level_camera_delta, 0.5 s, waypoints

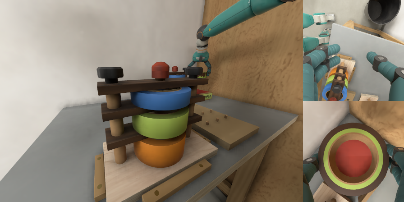R 315 32 709, 20 86 47, 93 -2 -36, 104, tips 0 -62 146, 12 58 147, -12 59 147. L -238 -79 68, 0 100 0, -66 0 75, 44, tips 0 31 145, 12 -30 146, -12 -30 147. Base. Head -46 18. Camera 1009, 0 31 95, 100 0 0

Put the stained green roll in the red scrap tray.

R510578506500500500485t500513502i500491501m500489501 L500500500500500500501t500500500i500500500m500500500 B500500500
